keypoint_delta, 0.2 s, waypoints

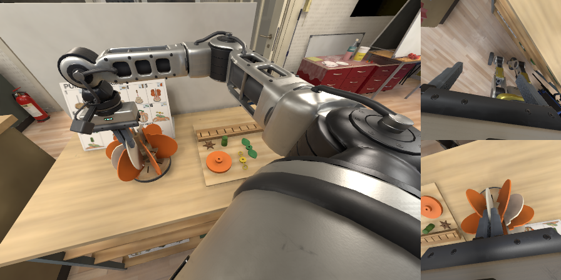R -241 302 286, 0 100 0, -97 0 -23, 3. L -345 206 -105, 0 100 0, 67 0 74, 110. Base. Head -48 45. Camera 508, 0 71 71, 100 0 0

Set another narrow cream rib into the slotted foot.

R500523500496500499504500501 L500500500 B500500500
